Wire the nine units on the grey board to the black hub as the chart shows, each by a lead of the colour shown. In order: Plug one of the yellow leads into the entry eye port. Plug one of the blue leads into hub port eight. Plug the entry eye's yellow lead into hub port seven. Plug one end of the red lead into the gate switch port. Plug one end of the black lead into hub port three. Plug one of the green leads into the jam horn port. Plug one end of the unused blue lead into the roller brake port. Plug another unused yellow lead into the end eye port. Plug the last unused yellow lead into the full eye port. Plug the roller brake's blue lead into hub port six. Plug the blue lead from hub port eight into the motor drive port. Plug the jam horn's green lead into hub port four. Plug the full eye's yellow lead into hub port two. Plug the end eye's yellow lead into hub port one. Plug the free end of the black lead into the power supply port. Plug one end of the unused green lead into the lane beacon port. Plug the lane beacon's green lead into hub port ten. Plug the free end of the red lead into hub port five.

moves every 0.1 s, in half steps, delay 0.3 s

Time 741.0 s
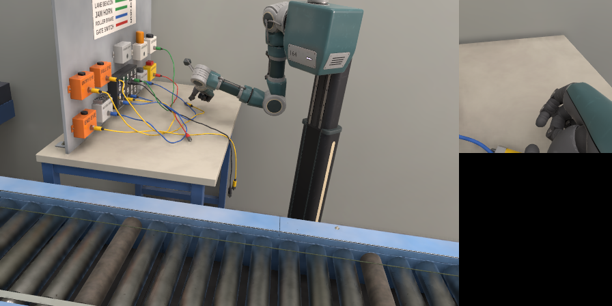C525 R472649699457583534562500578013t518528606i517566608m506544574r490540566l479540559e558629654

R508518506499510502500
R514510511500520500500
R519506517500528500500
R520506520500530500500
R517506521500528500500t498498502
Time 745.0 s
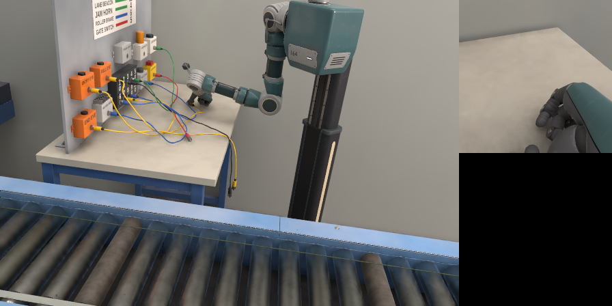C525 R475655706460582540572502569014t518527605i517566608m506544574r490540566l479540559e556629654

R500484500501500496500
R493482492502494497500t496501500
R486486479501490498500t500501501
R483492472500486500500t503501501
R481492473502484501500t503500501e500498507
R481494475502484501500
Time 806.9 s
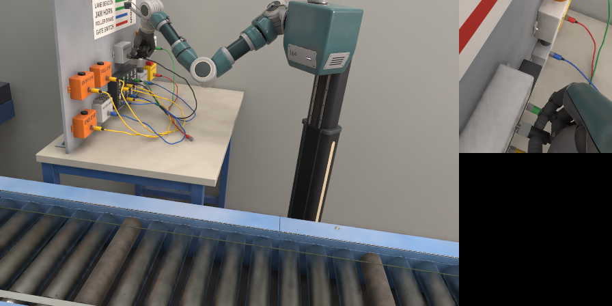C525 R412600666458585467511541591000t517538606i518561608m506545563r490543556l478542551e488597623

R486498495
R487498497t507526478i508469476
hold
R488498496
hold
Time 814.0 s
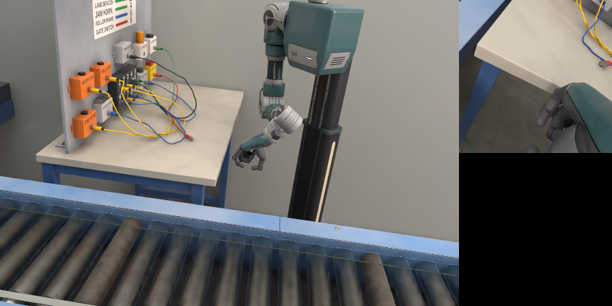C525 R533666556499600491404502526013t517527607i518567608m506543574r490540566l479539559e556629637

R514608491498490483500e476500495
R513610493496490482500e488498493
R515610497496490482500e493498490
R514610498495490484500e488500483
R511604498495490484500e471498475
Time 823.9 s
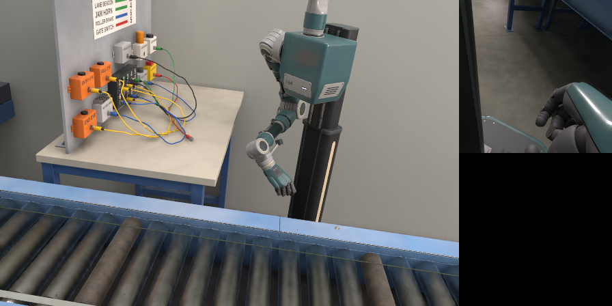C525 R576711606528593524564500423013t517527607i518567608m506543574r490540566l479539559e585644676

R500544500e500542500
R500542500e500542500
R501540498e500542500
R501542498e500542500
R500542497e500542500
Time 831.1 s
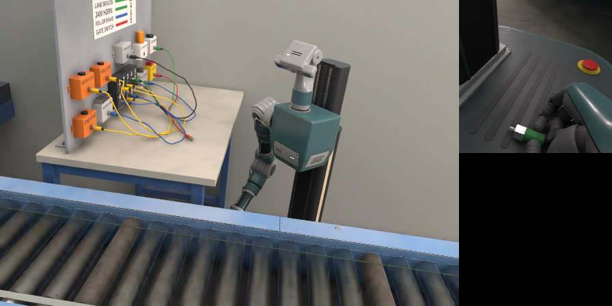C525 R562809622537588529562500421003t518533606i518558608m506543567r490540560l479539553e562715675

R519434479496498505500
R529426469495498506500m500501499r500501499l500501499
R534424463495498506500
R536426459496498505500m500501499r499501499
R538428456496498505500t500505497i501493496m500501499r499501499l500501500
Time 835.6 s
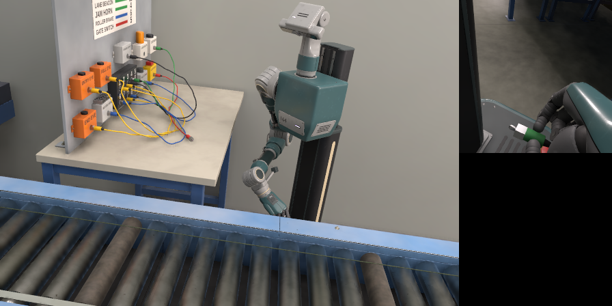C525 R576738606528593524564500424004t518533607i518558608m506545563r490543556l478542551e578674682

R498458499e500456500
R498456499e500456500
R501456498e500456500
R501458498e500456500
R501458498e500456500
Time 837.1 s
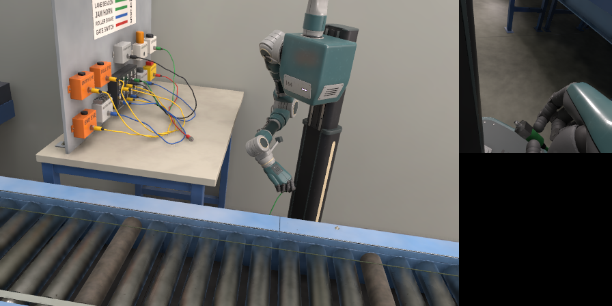C525 R576704606528593524564500423004t517533607i518558608m506545563r490543556l478542551e578640682

R501456498e499456502
R501458498e500456500
R501458498e500456500
R501456498e500456500
R500458497e500456500
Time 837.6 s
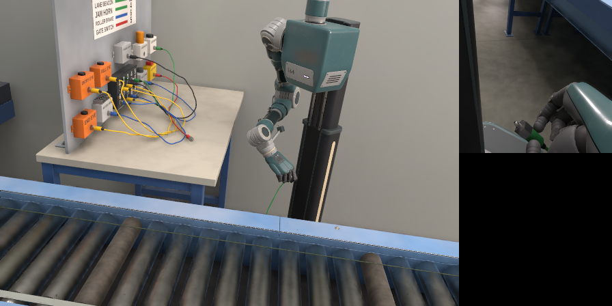C525 R576693606528593524564500424004t517533607i518558608m506545563r490543556l478542551e578629682

R498464499e498456499
R498472499e498462499
R501478498e500472500
R501486498e500484500
hold
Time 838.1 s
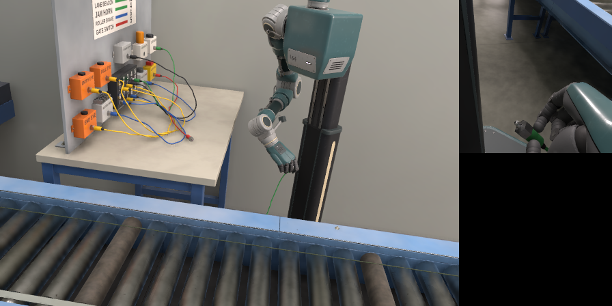C525 R576683606528593524564500424004t517533607i518558608m506545563r490543556l478542551e578618681

hold
hold
hold
hold
hold
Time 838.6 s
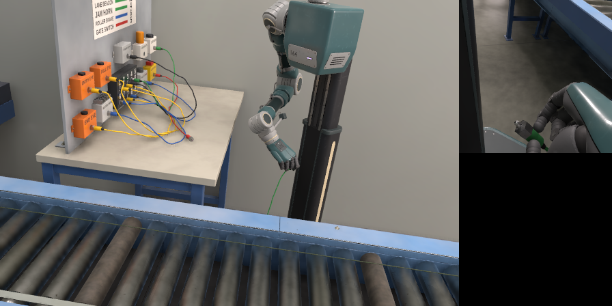C525 R576681606528593524564500423004t517533607i518558608m506545563r490543556l478542551e578616681

hold
hold
hold
hold
hold
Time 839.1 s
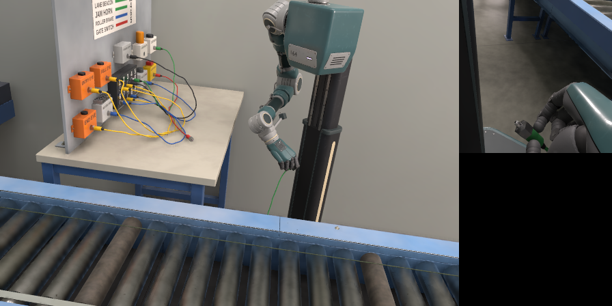C525 R576681606528593524564500424004t517533607i518558608m506545563r490543556l478542551e578616681

hold
hold
hold
hold
hold
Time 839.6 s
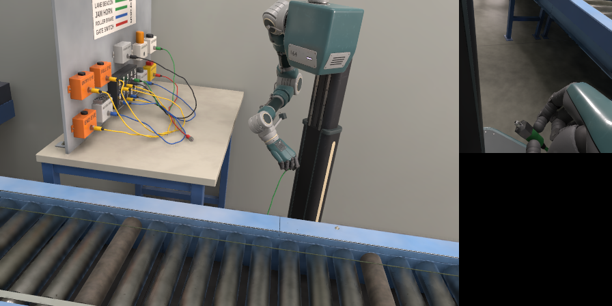C525 R576681606528593524564500424004t517533607i518558608m506545563r490543556l478542551e578616681

hold
hold
hold
hold
hold
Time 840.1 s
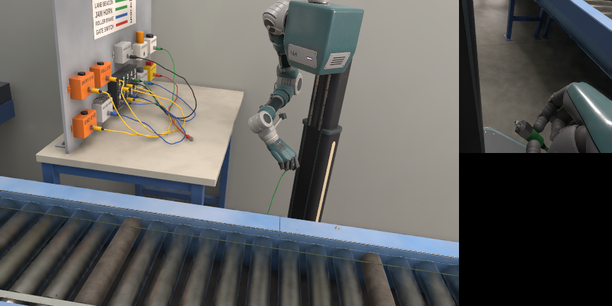C525 R576681606528593524564500424004t517533607i518558608m506545563r490543556l478542551e578616681

hold
R495488496500508497500
R489474494498516496500
R483458492498526493500
R476448495499534492500
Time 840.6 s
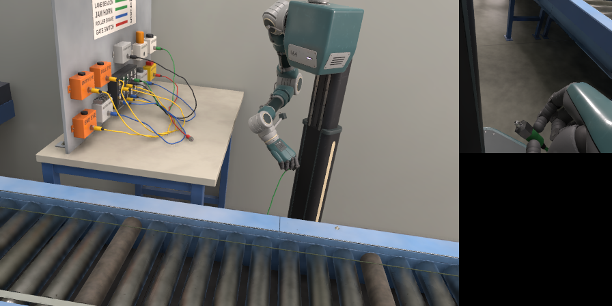C525 R576680606529593523563500422004t517533607i518558608m506545563r490543556l478542551e578615682

R471442495498536489500
R467442500498536489500t500505497e529480512
R463446502500536490500t500506496i502493496e521480516
R461448505501538488500t500507495i502492495e500478530
R457450510501538488500t500508495i502491495e495478534
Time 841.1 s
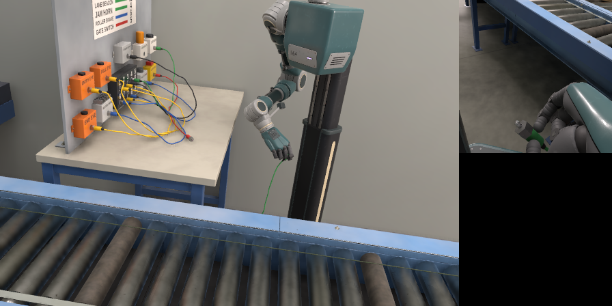C525 R570667605541590511539494408004t517533607i518558608m506545563r490543556l478542551e583611685

R455450513501536488500t500509495i501489494e507480523
R453452515503536487500t501510494i502488493
R449454517504536488500
R447456520504536488500
R448456526505536486500
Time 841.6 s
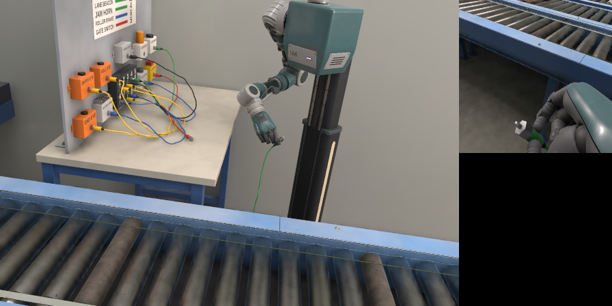C525 R559653607552585496505492400004t517533607i519558609m506545563r490543556l478542551e585606691

R447458530507536488500e514486505
R446460534508536489500
R447462540508536489500
R445462546508536489500
R446464552508536489500t503510494
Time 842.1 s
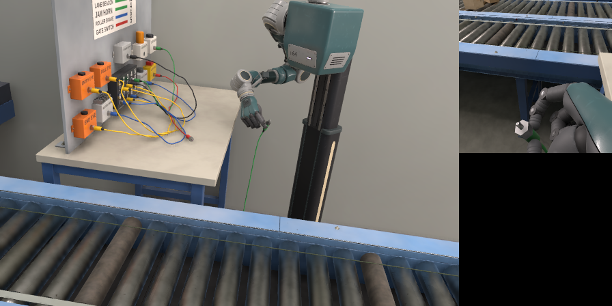C525 R545642614558580481472498404003t516534606i524557609m506545563r490543556l478542551e589602693

R447466553510536490500e507486510
R449470557510536490500e510494500
R451472558512534491500e508498496
R453474562512534491500e505492504
R451476564513536493500e502486511
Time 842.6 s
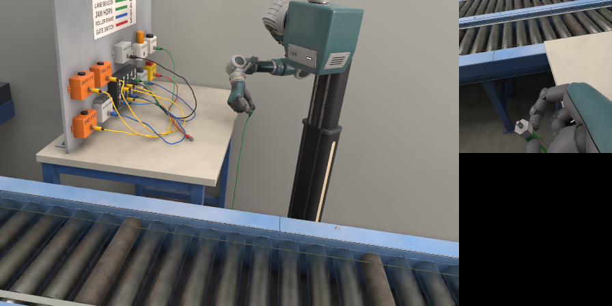C525 R531632628557576468443509418003t517534606i524557609m506545563r490543556l478542551e591598696

R455480566515536494500t503510494i496488491e502484514
R457482566515536494500e503486512
R462486566515536497500
R465488566515536497500t504511494i493488491
R467492566515534497500
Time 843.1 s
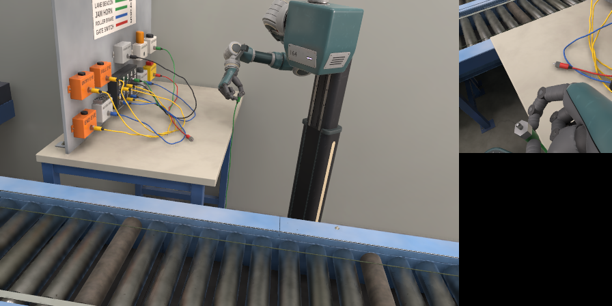C525 R519626645550576459421521442002t517533607i528556608m506545563r490543556l478542551e592595698

R469494564516534499500t505507495i494492494
R473498562516536499500t502504497i497495497
R475500559516536499500t501505496
R478502559514536501500t499504497i500496498e511508486
R478502559516536502500t498504499i501496499e509516479
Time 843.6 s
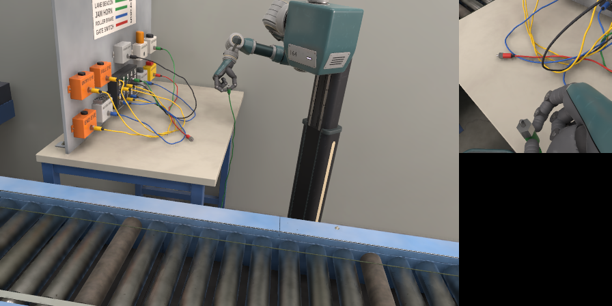C525 R510624663538581455408528473003t521533607i519557608m506545563r490543556l478542551e595591699

R482504557516536502500t498504499i500496499e509514482
R483506555516536502500t498502502i500498502m500499512r500497510l501497509
R486508552513536503500t499502502
R487508550513536503500t499502502
R492506537510526503500t500504500i500499500
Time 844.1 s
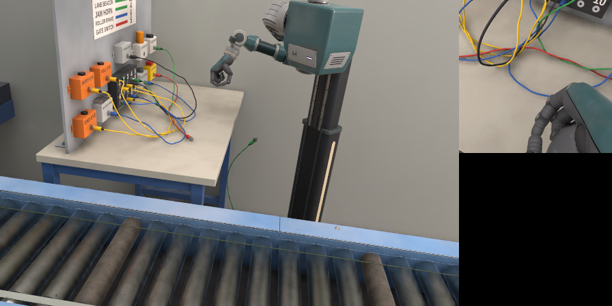C525 R504625679522587456405529508000t518539604i519551606m506544565r490542558l478541553e598593695

R496504515t500501499i500498499m499500500
Rt500502498i500497498m500500497r500501498l500500498
R498500496r500500497
R500500497500500500500t500502499m500500497r500500497l501500497
Rm500500497r500500497
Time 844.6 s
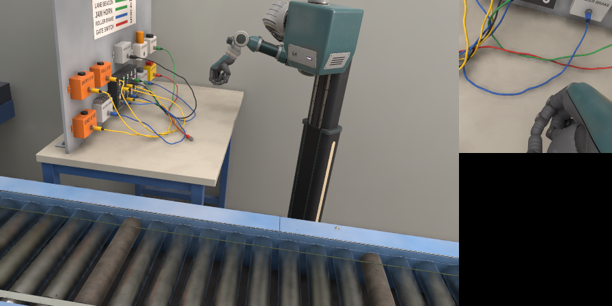C525 R502627687513590458407526527000t518540606i519551608m506544573r490540565l479539559e599594693

Rm500500497r500501498l500501498
R500498497
Rr500501499l500501499
hold
hold
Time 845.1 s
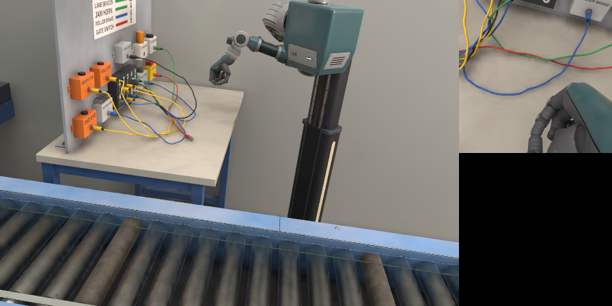C525 R502627687513590458407526527000t518540606i519551608m506544569r490541561l479540556e599594693

hold
hold
hold
hold
hold
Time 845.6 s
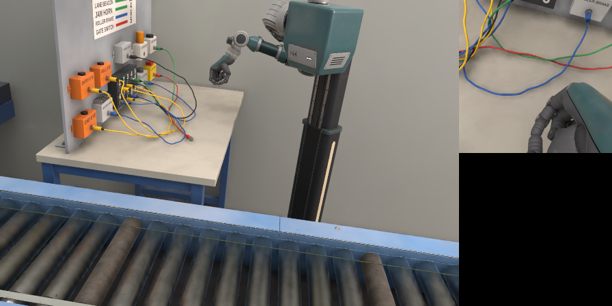C525 R502627687513590458407526527000t518540606i519551608m506544569r490541561l479540555e599594693

hold
hold
Rt500501499
hold
hold
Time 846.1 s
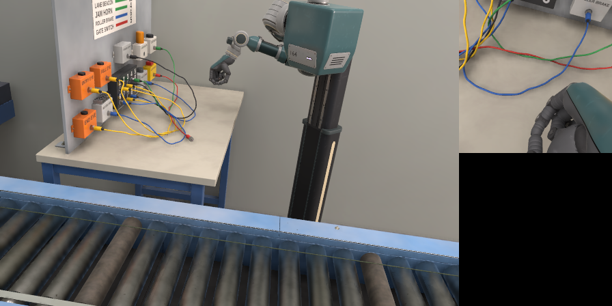C525 R502627687513590458407526527000t518540606i519551608m506544569r490541561l479540555e599594693

hold
hold
hold
Ri500499499
hold
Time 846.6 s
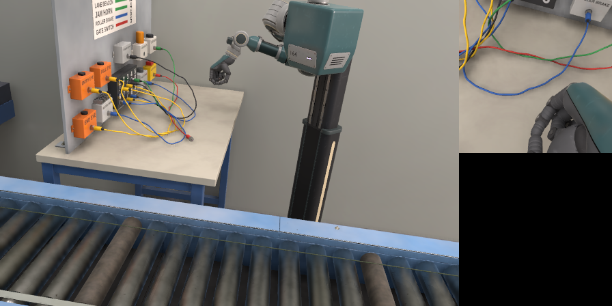C525 R502627687513590458407526527000t517539606i519551607m506544568r490541561l479540555e599594693

hold
hold
hold
hold
hold
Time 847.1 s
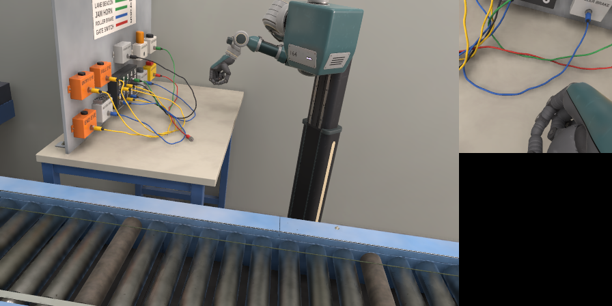C525 R502627687513590458407526527000t517539606i519551607m506544569r490541561l479540555e599594693

hold
hold
hold
hold
hold
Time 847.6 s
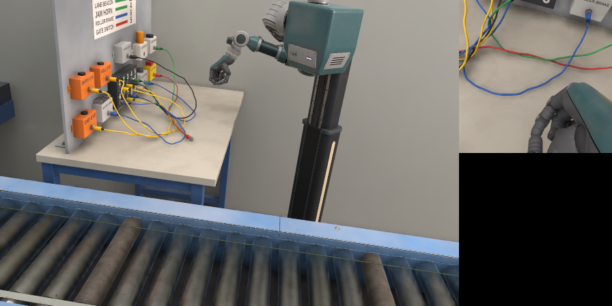C525 R502627687513590458407526527000t517539606i519551607m506544569r490541561l479540555e599594693

hold
Rt500502499
Ri500498499
hold
hold
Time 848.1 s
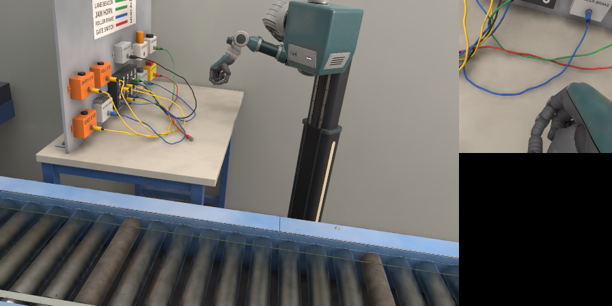C525 R502627687513590458407526527000t517539606i519551607m506544569r490541561l479540555e599594693

hold
hold
hold
hold
hold
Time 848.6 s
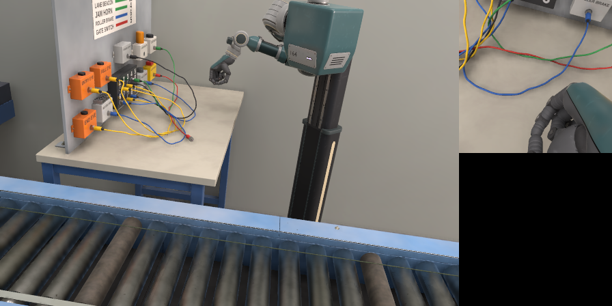C525 R502627687513590458407526527000t517539606i519551607m506544568r490541561l479540555e599594693

hold
hold
hold
hold
hold
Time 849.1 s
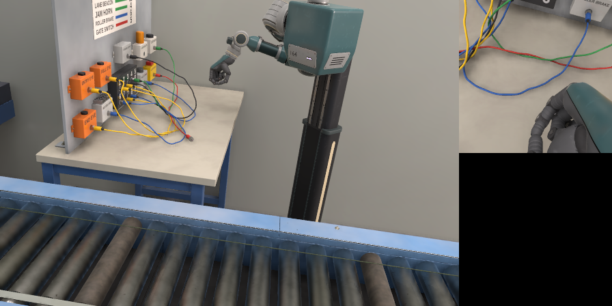C525 R502627687513590458407526527000t517539606i519551607m506544568r490541561l479540555e599594693

hold
hold
hold
hold
hold
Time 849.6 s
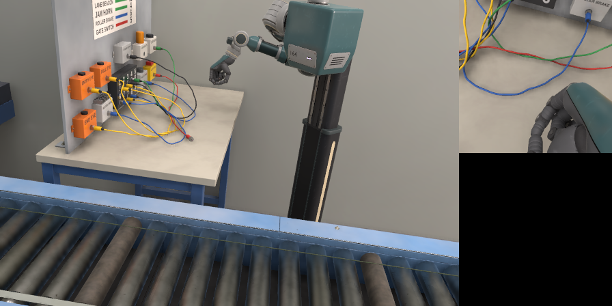C525 R502627687513590458407526527000t517539606i519551607m506544568r490541561l479540555e599594693

hold
hold
hold
hold
hold
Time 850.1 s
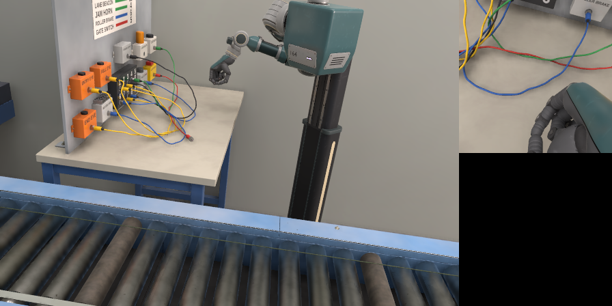C525 R502627687513590458407526527000t517539606i519551607m506544568r490541561l479540555e599594693

hold
hold
hold
hold
hold
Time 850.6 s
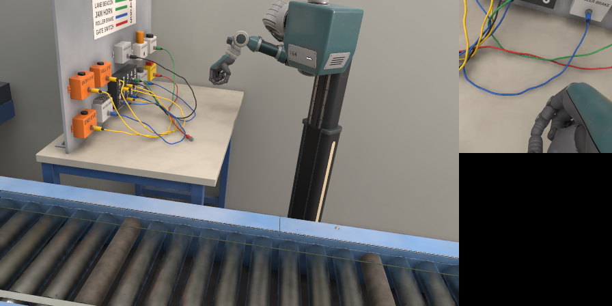C525 R502627687513590458407526527000t517539606i519551607m506544568r490541561l479540555e599594693

hold
hold
hold
hold
hold
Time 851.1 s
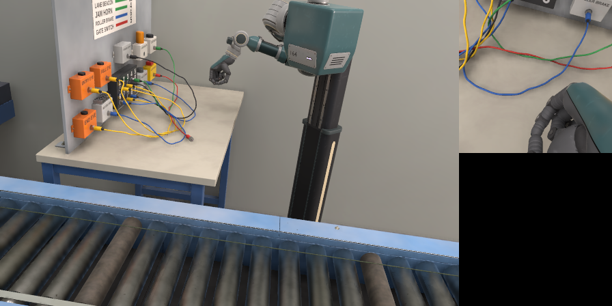C525 R502627687513590458407526527000t517539606i519551607m506544568r490541561l479540555e599594693

hold
hold
hold
hold
hold
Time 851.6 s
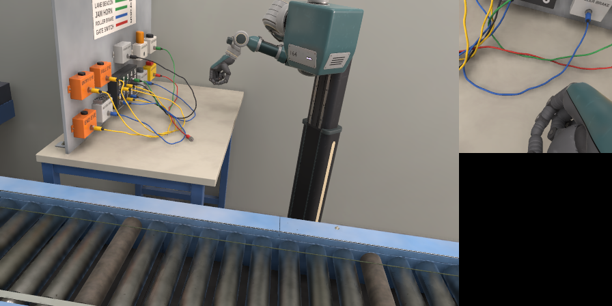C525 R502627687513590458407526527000t517539606i519551607m506544568r490541561l479540555e599594693

hold
R533502510499500494500e513510477
R565506524500498490500t500499500i500502500m500500501r500500501e526520452
R589510532498498486500t500493502i499510501m500499503r500500502l500500502e540508448
R597514534498498486500t500488501i498515501m500499504r500501503l500500503e557454478
R596518538498498483500t500489501i498513500m500499504r500500502l500500502e572406507
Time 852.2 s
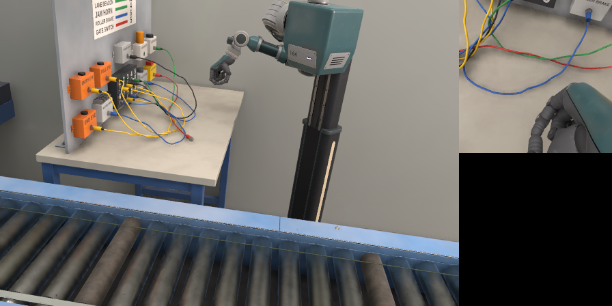C525 R506627689515590458408528527000t517539606i519551607m506544569r490541561l479540555e602596688

R597522541498496483500m500500502r500500502l500500502e562402512
R592530540498496483500t500498500m500501502e543440493
R590538541499498484500t500500499r500500502l500499501e528478476
R582548537499498484500r500499501e515498477
R576560535499498484500r500499501
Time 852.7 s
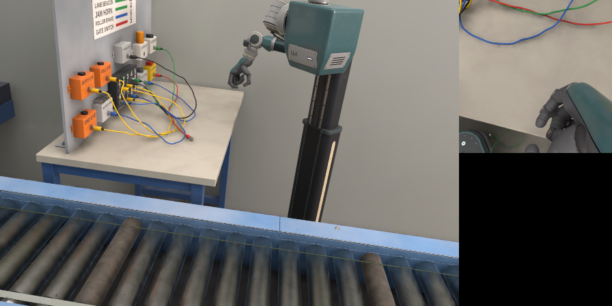C525 R531632699528586457412541524013t517527607i517567608m506543573r490541564l478540558e617580684

R564576531498498483500
R552588527499496484500e491502516
R540598520499496484500e483500529
R533602515501496483500e475502536
R524604511501498483500e466520532
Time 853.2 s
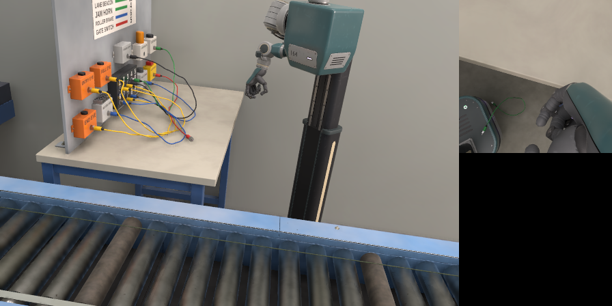C525 R551648709540580456418553522013t517527606i517567608m506544574r490540566l478539559e619580682

R518604509501498486500e459544517
R514590505500498487500e461550508
R509570502500498490500
R504538501
hold
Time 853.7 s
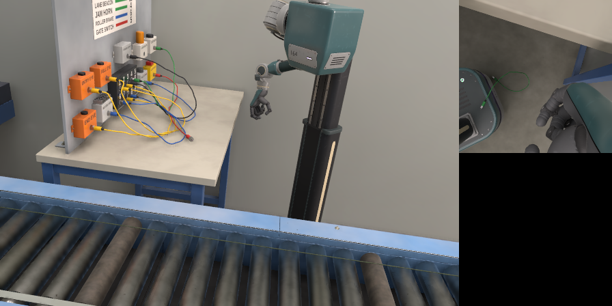C525 R559675713552573456426564519013t517527606i517567608m506544574r490540566l478539559e610587688

hold
hold
hold
hold
R498498496
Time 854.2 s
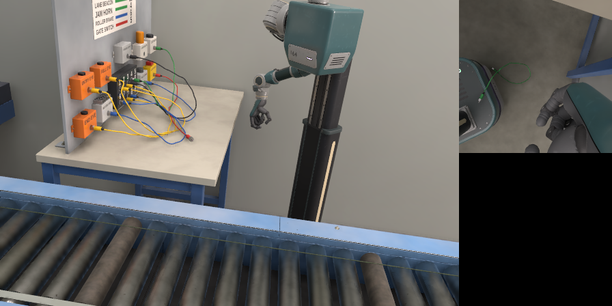C525 R560682713555571457428567519013t517527606i517567608m506544574r490540566l478539559e608590688

R498496496
hold
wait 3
R501500496497494500500
R506502492496488502500
R508504489493478502500
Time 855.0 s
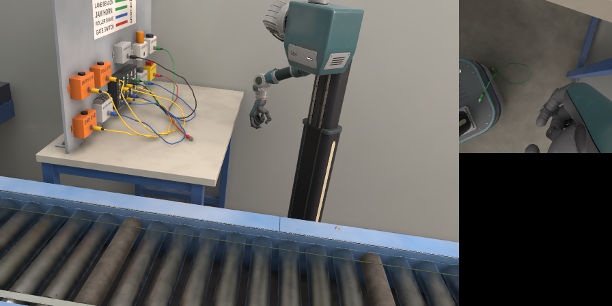C525 R560681713555571457428567519013t517527606i517567608m506544574r490540566l478539559e608589688

R514506485491470506500
R515506484487462507500
R519508479483456509500e492504504
R519510479480452513500
R520510477477448517500
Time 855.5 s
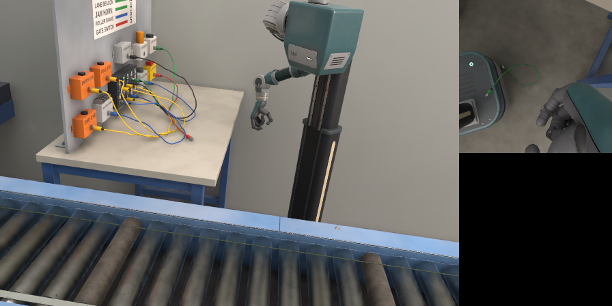C525 R563682711561571464424565498013t517527606i517567608m506544574r490540566l478539559e607589690

R520510480477444520500
R520510480476442525500
R519510479475442526500
R516510479474444528500
R515510481475448529500
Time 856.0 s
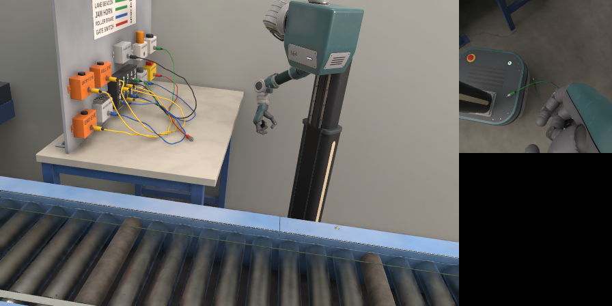C525 R568686707563575480428547450013t517527606i517567608m506544574r490540566l478539559e606589691

R511510483477452530500e489502512
R509508484478456529500e489500512
R507506488481462525500e489500512
R505506486483468522500e491502508
R504504488487474520500e492502507
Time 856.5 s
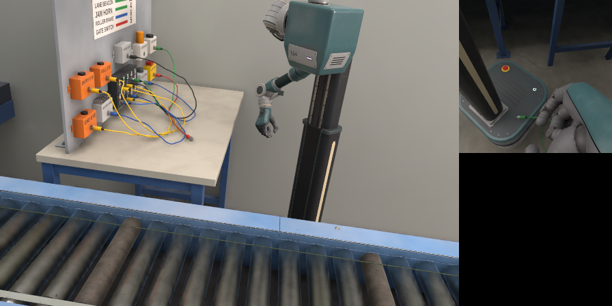C525 R571689703549587489451517414013t517527606i517567608m506544574r490540566l478539559e604590693

R503502492491482516500
R502500494493488510500
hold
hold
hold
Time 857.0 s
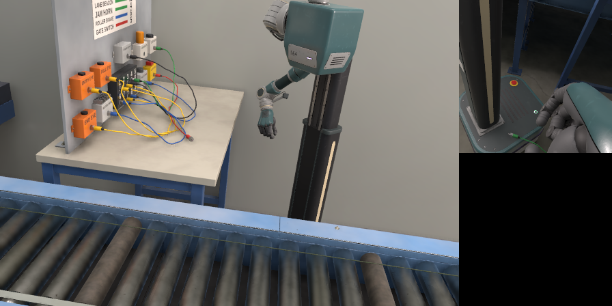C525 R572690701536592488469500405013t517527606i517567608m506544574r490540566l478539559e603590694

R500502497
R500506497e499508502
R500512497e499514502
R498520499e499520502
R500526500e499528502
R500532497e499534502
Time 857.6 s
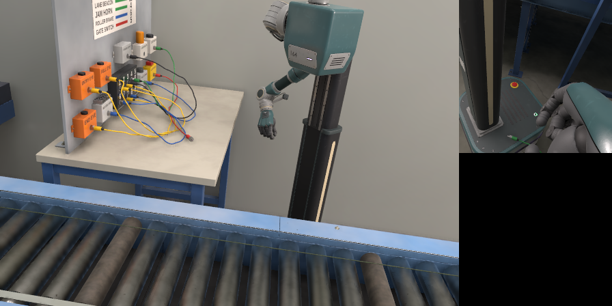C525 R572692700536592488470500405013t517527606i517567608m506544574r490540566l478539559e602591694

R500538497e499540502
R500544497e497546500
R498552499e494550501
R501556498e493552500
R500552497e494550501
